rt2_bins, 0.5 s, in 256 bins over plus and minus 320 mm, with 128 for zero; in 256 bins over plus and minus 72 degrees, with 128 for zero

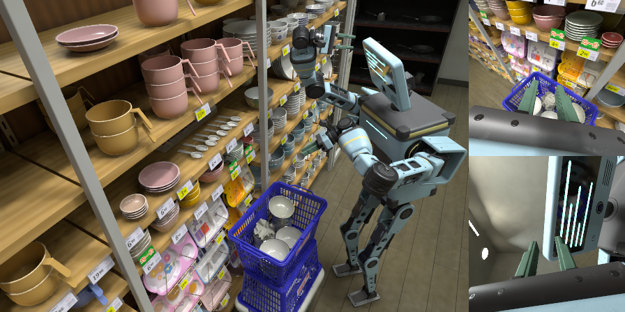R 219 -117 1668, -94 32 -13, 22 26 -94, 30. L 455 17 1254, 85 -14 -51, -30 -92 -25, 30. Camera 961 1104 2113, -14 -80 -59, -97 22 -7

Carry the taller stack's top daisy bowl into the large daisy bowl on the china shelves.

0 159 166 81 109 93 88 186 144 138 102 133 125 114 185
